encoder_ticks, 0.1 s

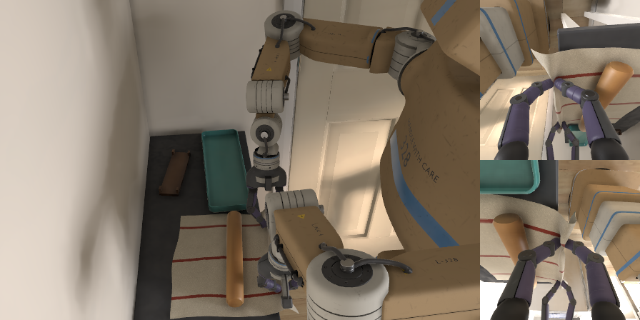R joints 93 33 -107 112 -60 -2 -14, 350 -158 29, 0 26 -97, -100 -1 0, 0, tips 0 -5 147, 0 11 147. L joints 90 9 -104 98 -61 -3 -1, 348 28 27, 1 -26 -97, 100 1 0, 0, tips 0 -1 145, 0 -17 146. Torso joints 490. Base. Camera 466 608 828, -6 -78 -62, -100 7 0
3103,2428,831,3321,1368,2027,1891,0,0,-5,147,0,11,147,3075,2155,869,3168,1349,2012,2032,0,0,-1,145,0,-17,146,490,0,0,2048

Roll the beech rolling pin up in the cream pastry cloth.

3113,2434,837,3341,1358,2033,1907,0,0,4,143,0,-1,142,3084,2157,879,3186,1338,2017,2048,0,0,-6,142,0,-10,144,490,0,0,2048
